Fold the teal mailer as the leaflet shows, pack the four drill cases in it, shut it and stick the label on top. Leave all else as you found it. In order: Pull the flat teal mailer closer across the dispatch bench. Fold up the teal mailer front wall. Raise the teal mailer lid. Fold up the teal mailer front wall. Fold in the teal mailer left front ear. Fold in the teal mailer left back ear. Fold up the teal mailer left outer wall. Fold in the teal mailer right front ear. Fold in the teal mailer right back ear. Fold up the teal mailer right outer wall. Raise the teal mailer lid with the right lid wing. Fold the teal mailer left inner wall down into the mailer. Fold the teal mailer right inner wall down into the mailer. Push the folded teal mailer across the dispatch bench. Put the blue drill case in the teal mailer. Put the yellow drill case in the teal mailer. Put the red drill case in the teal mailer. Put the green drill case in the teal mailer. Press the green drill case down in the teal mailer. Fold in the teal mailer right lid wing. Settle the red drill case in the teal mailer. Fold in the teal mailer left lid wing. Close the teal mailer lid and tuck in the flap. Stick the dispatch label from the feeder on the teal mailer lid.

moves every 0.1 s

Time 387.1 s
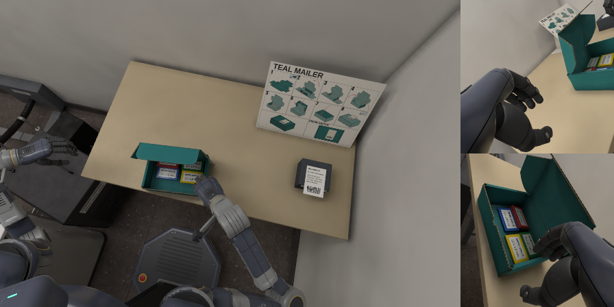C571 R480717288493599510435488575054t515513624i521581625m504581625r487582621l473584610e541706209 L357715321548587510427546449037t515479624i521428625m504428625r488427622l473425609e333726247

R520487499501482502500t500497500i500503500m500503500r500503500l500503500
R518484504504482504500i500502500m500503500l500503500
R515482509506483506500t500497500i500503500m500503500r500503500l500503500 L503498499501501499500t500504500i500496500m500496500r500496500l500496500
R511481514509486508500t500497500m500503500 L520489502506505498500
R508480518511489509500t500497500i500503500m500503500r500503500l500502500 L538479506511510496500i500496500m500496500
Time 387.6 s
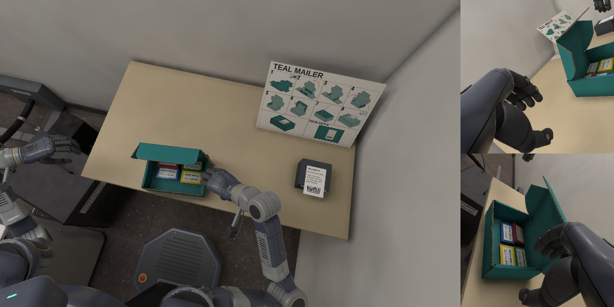C571 R488707294479596518418473550062t515508624i521585625m504585625r487586621l473588609e542705211 L363711322551585513426551456043t515482624i521424625m504424625r488424622l473422609e334727248

R506480520512491511500t500497500 L546476506513512495500t500505500i500495500m500494500r500495500l500495500
R505481521512492512500t500497500i500503500m500503500r500503500l500502499e495506515 L547476506514512495500t500503500i500497500m500497500r500497500l500497500
R504481521512492511500e496504517 L547475506514512495500t500507500i500493500m500493500r500492500l500493500
R504480521512492511500t500497500i500503500m500503500r500503500l499504499e495504519 L546475506514512494500t500503500i500497500m500497500r500497500l500497500
R503480521512492512500e494504521 L545476507514511494500t500509500i500492500m500492500r500492500l500495500
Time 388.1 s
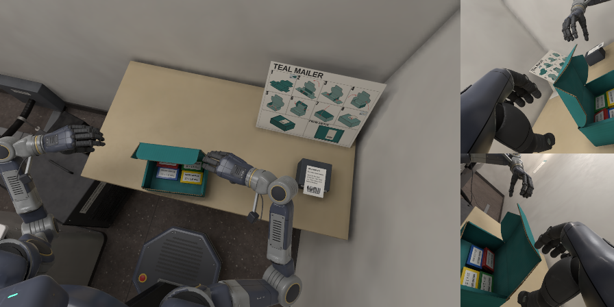C571 R490696307455583533421446527070t515504624i521589625m504589625r487590621l473589609e539708220 L389697326562575521425565489057t515489625i521417625m504417625r488416622l473414609e338726258

R503481522513492512500t500497500i500503500m500503500r500503500l499505498e494503523 L545477507513511495500t500503500i500497500m500497500r500497500
R500482523512492511500l500503499 L546479505512510495500t500508500i500492500m500492500r500492500l500495499
R494484523511493510500l500503499 L546483503510508495500l500495498e509495520
R480493522507496506500 L544492499506505497500e510498513
R469501518503499502500 L539500495e511503506
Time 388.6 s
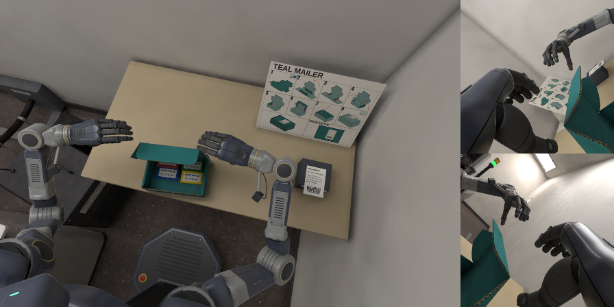C571 R484689320437567540429430507075t515502624i521592625m504592625r487592621l472594608e535708233 L415689328570568523429570512075t515498625i521408626m504408625r487408622l473409608e342723269

R477503509 L523502495501500499500
L507500497
R500499498500500500500
hold
hold
hold
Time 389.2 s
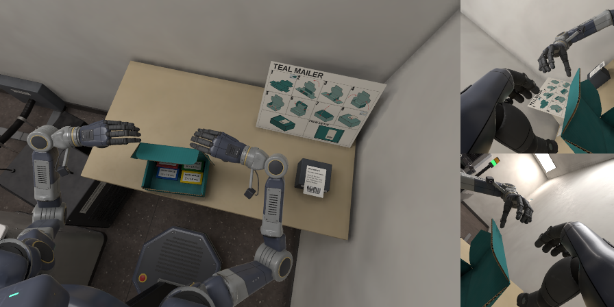C571 R480689322437567540429430506075t515502624i521592625m504592625r487592621l472594607e534709236 L419689328571567523430570512075t515498625i521408626m504408625r487407622l473409609e344724270

L498500499
hold
L498499499
hold
hold
hold
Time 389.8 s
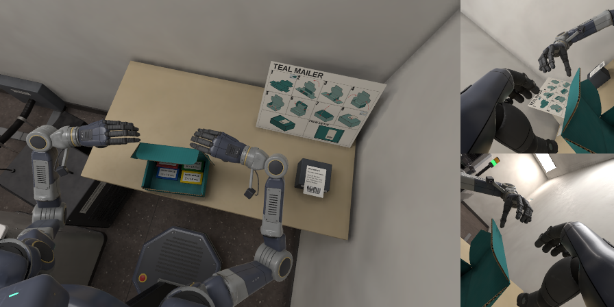C571 R480689321437567540429430506075t515502624i521592625m504592625r487592621l472594607e534709236 L419689328571567523430570512075t515498625i521408626m504408625r487407622l473409609e344724269

R497508500 L502507498
R495516500501499500500 L504515498501499500500
R495518500 L504518499
R495517500 L503517499
R494516499 L504515497
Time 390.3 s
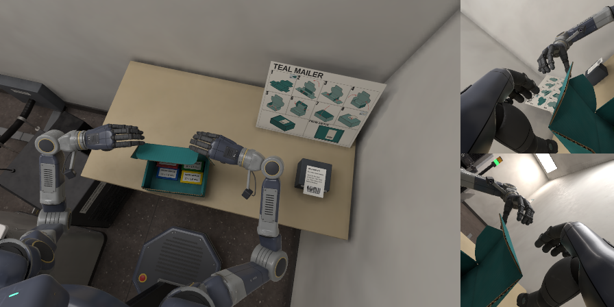C571 R478696322437567540429430505075t515502624i521592625m504592625r487592621l472594607e531713235 L420696328570567524430570512075t515498625i521408626m504408625r487407622l473409609e347728265

R494513497501499500500e497505496 L505513495501499500500
R493510494 L505510494
R492506492500500500500 L506507492
R491503492 L506504490
R491502492 L507502490
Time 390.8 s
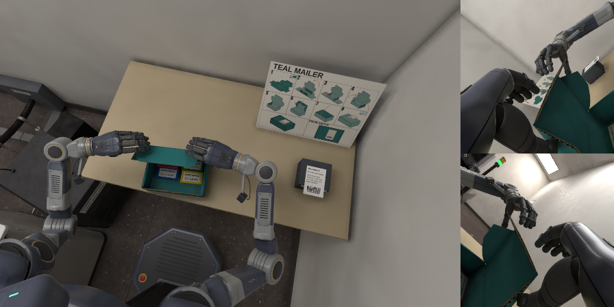C571 R474702320437566540429430504075t515502624i521592625m504592625r487592621l472594607e529717232 L423702325570566526430570512076t515499624i521408626m504408625r487407622l473409609e351732260

R489501492 L509501491
R488502492t501504501i500497500m500497500r500497500l500497501 L509502491t501500500i500503500m500503500r500503500l499500500
R492507489504500500500t502510501i500496500m500498500 L504506487503501500500t501491501m500502500r500506500l499502501
R496512484507500500500t503520501i500492501m500496500r500495500l500496501 L498512484507500499500i500503500
R497515481508499499500t503513501i500496501m500499500r500496500l500497501 L496515482509500498500t502491501i500502500m500501500r500504500l500501500
